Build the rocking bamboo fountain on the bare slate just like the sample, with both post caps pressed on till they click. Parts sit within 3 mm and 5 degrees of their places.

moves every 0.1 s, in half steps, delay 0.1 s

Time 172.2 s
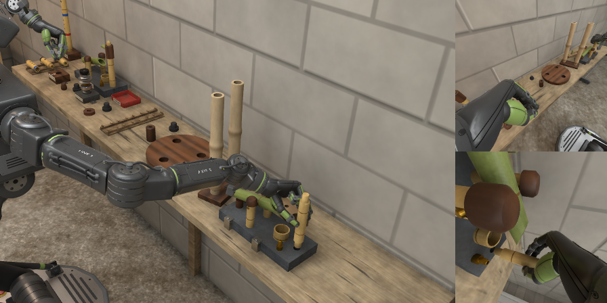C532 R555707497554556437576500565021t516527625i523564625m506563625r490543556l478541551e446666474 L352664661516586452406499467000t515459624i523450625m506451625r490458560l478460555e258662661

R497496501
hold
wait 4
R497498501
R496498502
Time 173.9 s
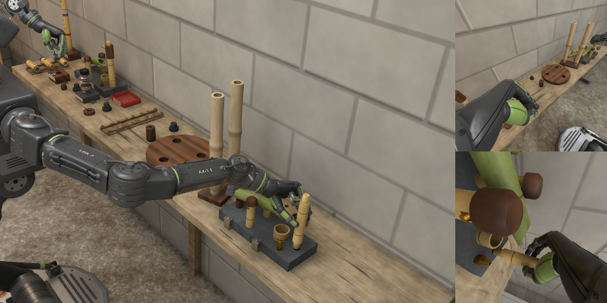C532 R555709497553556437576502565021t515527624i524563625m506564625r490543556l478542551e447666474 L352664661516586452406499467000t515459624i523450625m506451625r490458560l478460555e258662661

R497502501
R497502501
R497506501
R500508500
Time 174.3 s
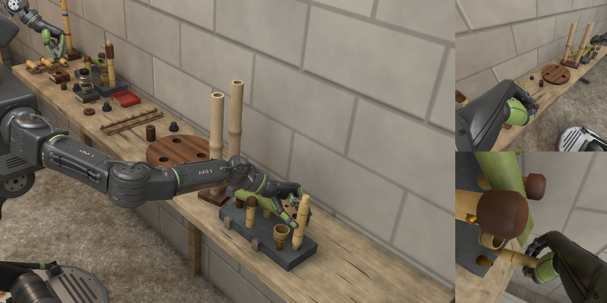C532 R554710498553556437576502565021t514528624i524563625m506564625r490543556l478541551e447667475 L352664661516586452406499467000t515459624i523450625m506451625r490458560l478460555e258662661

R500510500t502516496i499493498
R498498499t503518495i498492498m500491496
R498496499t504519494i498491497m500490495
Rt504519494
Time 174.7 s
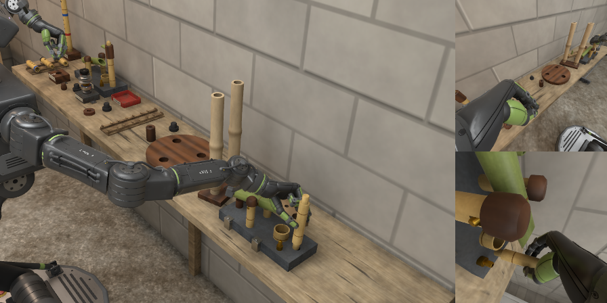C532 R554710498553556437576502565021t513528624i524563625m506564625r490543556l478541551e447667475 L352664661517586452406499467000t515459624i523450625m506451625r490458560l478460555e258662661

hold
hold
hold
R498492499t502515496i499493498m500493497
R500490500
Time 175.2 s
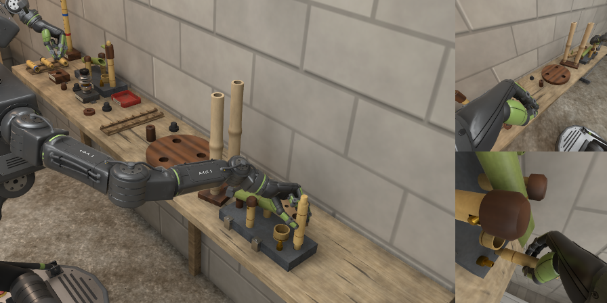C532 R554710498553556437576502565021t515528624i524563625m506563625r490543556l478541551e447667475 L352664661516586452406499467000t515459624i523450625m506451625r490458560l478460555e258662661

hold
hold
R498496499
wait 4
R497496501499500502500
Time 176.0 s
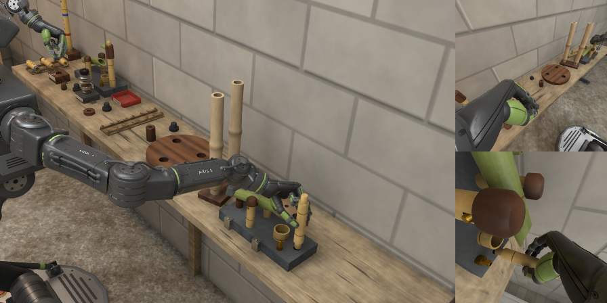C532 R555709498553556437576502565021t515528624i524564625m507564625r490543556l478541551e447667475 L352664661516586452406499467000t515459624i523450625m506451625r490458560l478460555e258662661

R496496500501500503500
hold
hold
R497500501
R497504501
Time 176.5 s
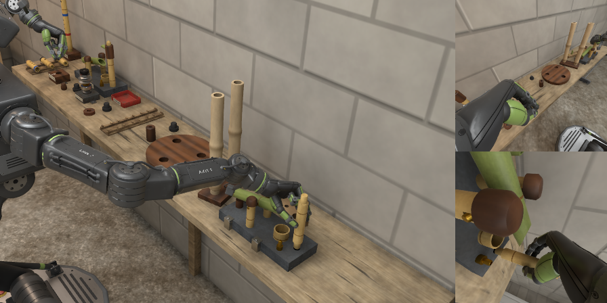C532 R554709497552557437576503565021t515528624i524564625m507564625r490543556l478541551e447666474 L352664661516586452406499467000t515459624i523450625m506451625r490458560l478460555e258662661

R498508499
R500508500
R499508502
R497508501
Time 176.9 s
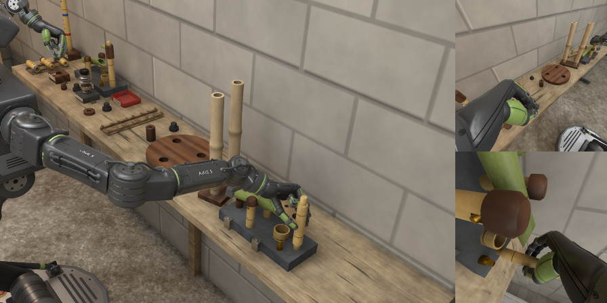C532 R554711497552557437576503565021t515528624i524564625m507564625r490543556l478541551e447667475 L352664661516586452406499467000t515459624i523450625m506451625r490458560l478460555e258662661

R498508499
R498508499
R497508501
R498508499
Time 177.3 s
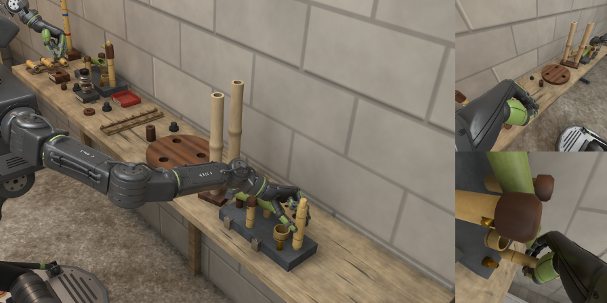C532 R554713498552557437576503565021t515528624i524564625m507564625r490543556l478542551e447668475 L352664661516586452406499467000t515459624i523450625m506451625r490458560l478460555e258662661

R498508499
R498508499
R497504501
hold
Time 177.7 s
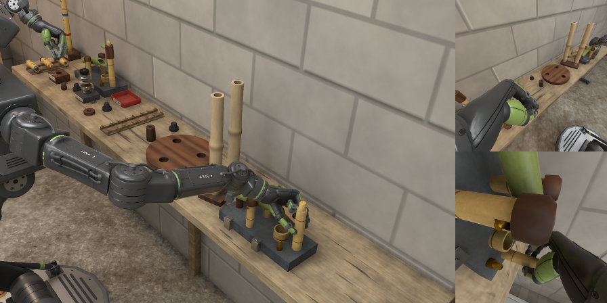C532 R554715497552557437576503565021t515528624i524564625m507564625r490543556l478542551e447668475 L352664661516586452406499467000t515459624i523450625m506451625r490458560l478460555e258662661

hold
R500500500
hold
hold
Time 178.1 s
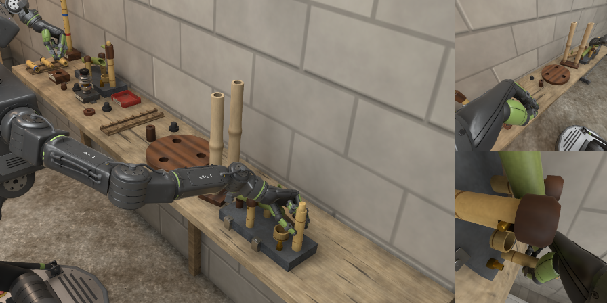C532 R554716497552557437576503565021t515528624i524564625m507564625r490543556l478542551e447668475 L352664661516586452406499467000t515459624i523450625m506451625r490458560l478460555e258662661

R498498499t501508498i499496499m500496499
Rt501500500i500499500m500499500
R500496500t500498500i500502500m500502500
R497494501t500496500i500504500m500504500
R490490508t500494500i500508500m500508500r500499502l500499501
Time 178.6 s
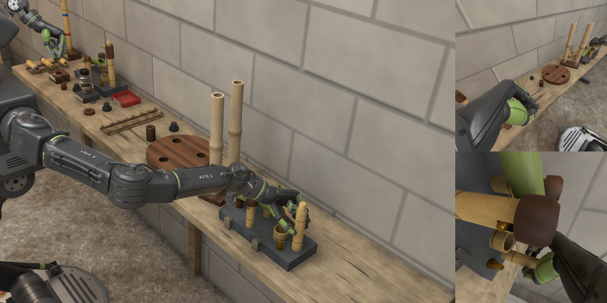C532 R554715498552557437576503565025t515525625i524565625m507565625r490543556l478542551e447668475 L352664661516586452406499467000t515459624i523450625m506451625r490458560l478460555e258662661

R484484516t500495500r500498506l501497503
R481480521t500498500r500499504l501498505
R480478523r500499503
R481480521r500499505l500500502
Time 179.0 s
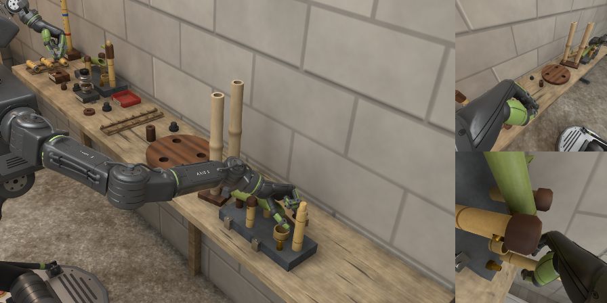C532 R551713501552557437576503565037t515521625i524572625m507572625r490541560l479539555e446668474 L352664661516586452406499467000t515459624i523450625m506451625r490458560l478460555e258662661

R485484517l500501503
R493490508r500500504l500500504
Rl500500502
Rl500500501
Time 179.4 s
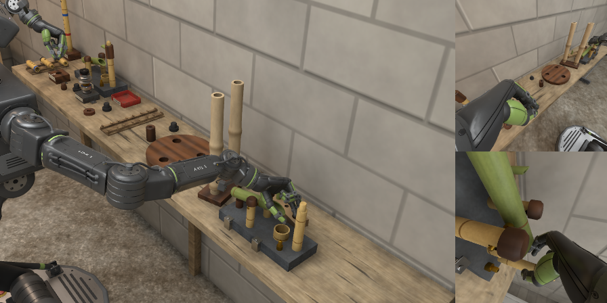C532 R549710504552557437576503565037t515521625i524573626m507572625r490540565l478539559e446667473 L352664661516586452406499467000t515459624i523450625m506451625r490458560l478460555e258662661

hold
R496496502t500495500i500505500m500506500l501500501 L501498503
R486484512t500491500i500509500m500509500 L511498513
R472470523503498502500 L522496525502502501500
R457458526512492507500 L537496540503504502500
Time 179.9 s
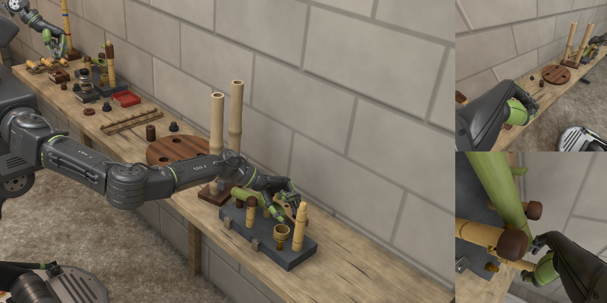C532 R547709505552557437576503565046t515517625i524577626m507578626r490540566l479539560e446667473 L353664662516586452406499467000t515459624i523450625m506451625r490458560l478460555e259661661

R446452524521486512500 L549496550503504502500
R438446522526482515500 L560496556
R432444520529482517500 L566496558503502499500
R428442520528482519500 L563498551501500498500
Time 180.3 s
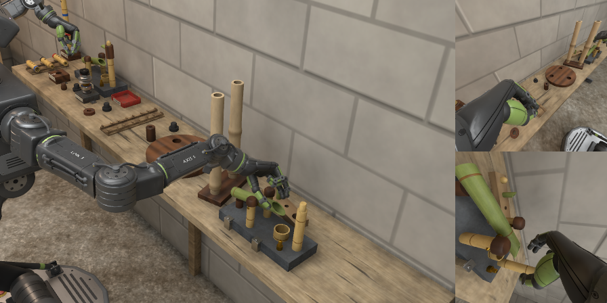C532 R535698511553570453568498573055t515512625i524581625m507581626r490540566l479539560e438662463 L365663674514587453405498469000t515459624i523450625m506451625r490458560l478460555e271651669

R425442521529484522500 L553500540
R420442525531484523500 L538502527498494499500e529482510
R416442527528486523500 L525502513497494498500e514488504
R411442529527490525500 L511500504498496496500
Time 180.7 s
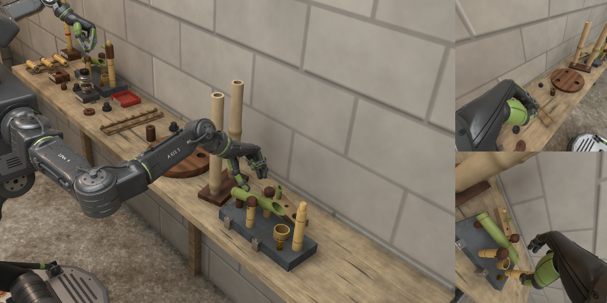C532 R521689517547584472561492579055t515512625i524581625m507581626r490540566l479539560e433660457 L375663681515587453405499468000t515459624i523450625m506451625r490458560l478460555e278647672

R408444534526492527500
R409448539523496528500
R411452545519498527500
R410456549517502526500
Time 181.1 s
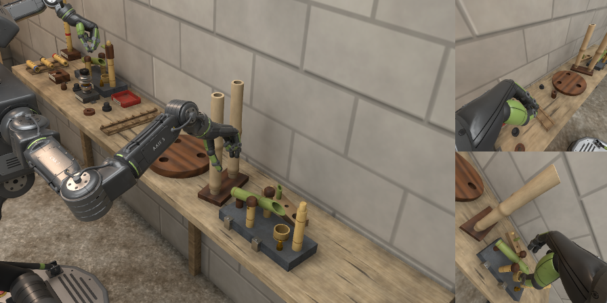C532 R502678524532594491558488581055t515512625i524581625m507581626r490540566l479539560e429659453 L377664682517586452406500467000t515459624i523450625m506451625r490458560l478460555e279647672

R413460553514506524500
R412464559512512523500
R414468563509516524500
R416472567506520522500
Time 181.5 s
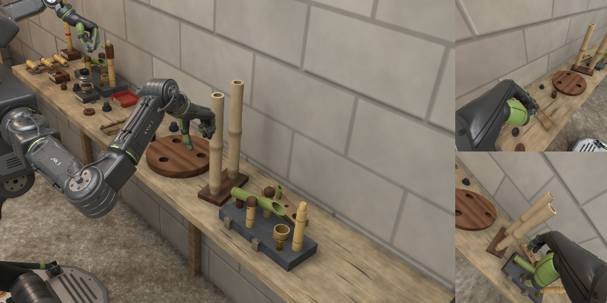C532 R482670536515599501563490577055t515512625i524581625m507581626r490540566l479539560e431658456 L377663682517586452406500467000t515459624i523450625m506451625r490458560l478460555e279647672

R419476571503522518500e546482555
R423480575503526515500
R425482576501530514500 L498498499
R427490580500534512500
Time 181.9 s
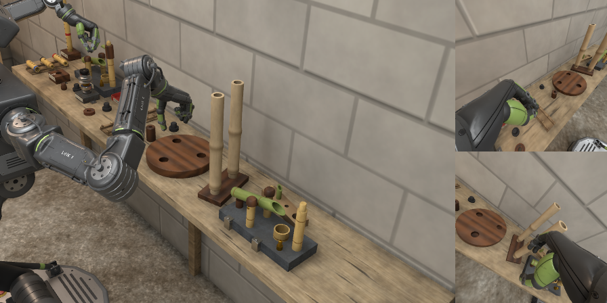C532 R465665552502600503576497565055t515512625i524581625m507581626r490540566l479539560e442655467 L377664682517586452406500467000t515459624i523450625m506451625r490458560l478460555e279647672

R431492585499538509500
R436498585499538509500e538446620
R441502584499538506500e520430612
R448506581498538503500e502416603
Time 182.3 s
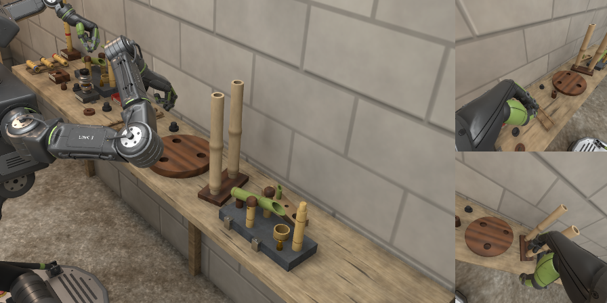C532 R450664570495600503590503544055t515512625i524581625m507581626r490540566l479539560e453646491 L377664682517586452406500467000t515459624i523450625m506451625r490458560l478460555e279647672

R450510580497540501500e486410606
R456512578497540501500e474414608
R459516581497538498500e461416609
R463520583498538496500e447420610
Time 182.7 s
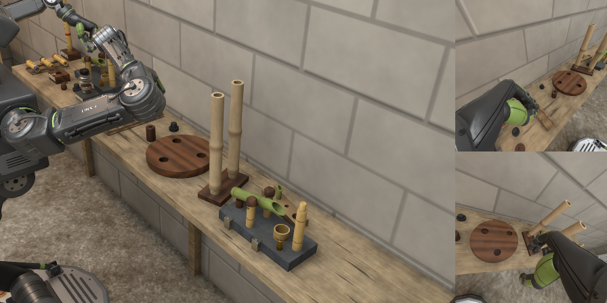C532 R439666588494600502599505516055t515512625i524581625m507581626r490540566l479539560e451628514 L377664682517586452406500467000t515459624i523450625m506451625r490458560l478460555e279647672

R466526585498538496500e433430614
R470532589499538495500e430456622
R475536594497534494500e436492627
R481544595498520496500e452522616
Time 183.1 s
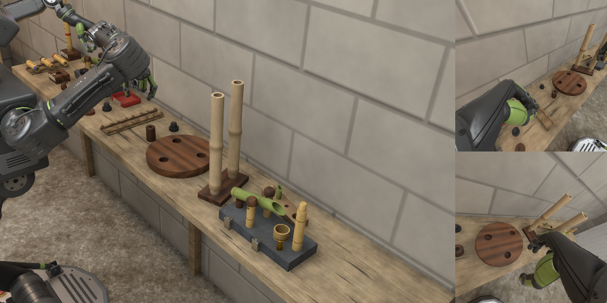C532 R432672607498600501599502487055t515512625i524581625m507581626r490540566l479539560e438613539 L377664682517586452406500467000t515459624i523450625m506451625r490458560l478460555e279647672

R486552594501508498500e462540600
R493558591e473558589
R496564589e485586584
R502568583e490604576
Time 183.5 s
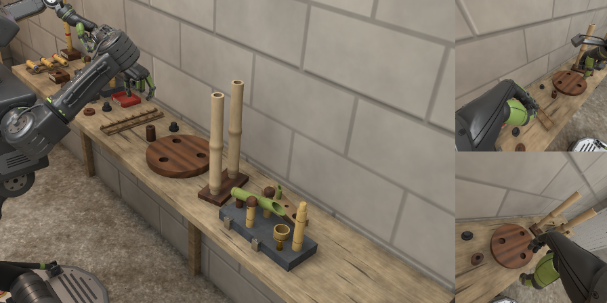C532 R429683628500600499597500477055t515512625i524581625m507581626r490540566l479539560e429621562 L377664682517586452406500467000t515459624i523450625m506451625r490458560l478460555e279647672

R508576577e487616569
R511584567e481612556
R516588556e476606544
R513588540e477598531
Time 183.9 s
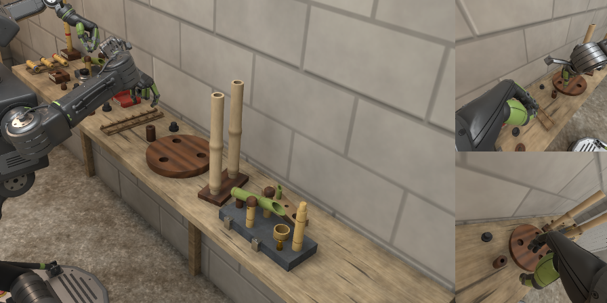C532 R431702646499600499597500477055t515512625i524581625m507581626r490540566l479539560e424649579 L377664682517586452406500467000t515459624i523450625m506451625r490458560l478460555e279647672

R512584523e480578523
R508564510e488552512
R503542502e492538505
R501520498e495526504
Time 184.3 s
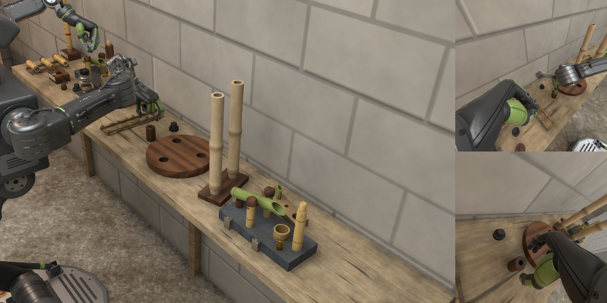C532 R433717652500600499598500478055t515512625i524581625m507581626r490540566l479539560e422660581 L377664682517586452406500467000t515459624i523450625m506451625r490458560l478460555e279647672

Re497518501
hold
hold
R500498496
